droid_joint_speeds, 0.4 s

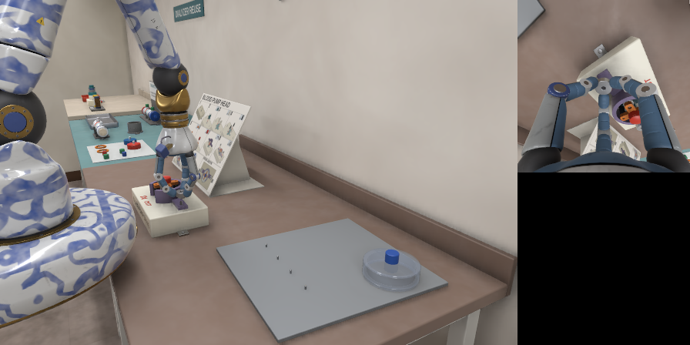R joints -20 20 7 132 -7 28 -82, 355 150 96, 0 -1 -100, -43 90 -1, 21, tips 0 -18 146, 16 9 147, -16 9 146. Torso joints 574. Base. Camera 135 -679 411, 43 85 -31, 89 -46 -2

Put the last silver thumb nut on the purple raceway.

[0.22, 0.04, 0.28, 0.00, -0.23, 0.00, -1.34, 0.96, 0.000, 0.000, 0.000, -0.003, -0.001, -0.003, 0.004, -0.003, -0.002, -0.001, 0.000, 0.000, 0.000]
